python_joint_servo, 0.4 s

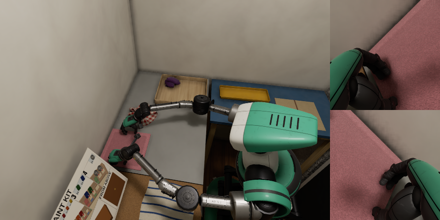R joints 102 22 -75 50 66 -60 19, 782 -149 817, 0 0 -100, 98 18 0, 40, tips 15 19 124, 23 74 125, 6 74 125, -10 41 66, -22 39 60. L joints 103 11 -77 47 61 -62 29, 777 56 821, 0 -1 -100, -99 16 0, 40, tips 15 -20 124, 24 -75 125, 6 -75 125, -10 -40 66, -21 -39 59. Torso joints 113. Base. Camera 415 575 1861, 14 -67 -73, -98 -20 0
right.servo_j([1.773, 0.386, -1.315, 0.878, 1.157, -1.054, 0.330])
right.gripper.move(0.040)
right.move_thumb(0.015, 0.019, 0.124)
right.move_index(0.023, 0.074, 0.125)
right.move_middle(0.006, 0.074, 0.125)
right.move_ring(-0.010, 0.041, 0.066)
right.move_little(-0.022, 0.039, 0.060)
left.servo_j([1.795, 0.195, -1.341, 0.812, 1.071, -1.076, 0.500])
left.gripper.move(0.040)
left.move_thumb(0.015, -0.020, 0.124)
left.move_index(0.024, -0.075, 0.125)
left.move_middle(0.006, -0.075, 0.125)
left.move_ring(-0.010, -0.040, 0.066)
left.move_little(-0.021, -0.039, 0.059)
torso.move(0.113)
base.move(0.000, 0.000, 0.000)

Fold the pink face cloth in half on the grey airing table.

right.servo_j([1.768, 0.385, -1.317, 0.877, 1.153, -1.049, 0.332])
right.move_index(0.023, 0.075, 0.125)
right.move_middle(0.006, 0.075, 0.125)
right.move_little(-0.021, 0.039, 0.059)
left.servo_j([1.791, 0.195, -1.342, 0.815, 1.068, -1.071, 0.505])
left.move_thumb(0.015, -0.019, 0.124)
left.move_ring(-0.010, -0.040, 0.067)
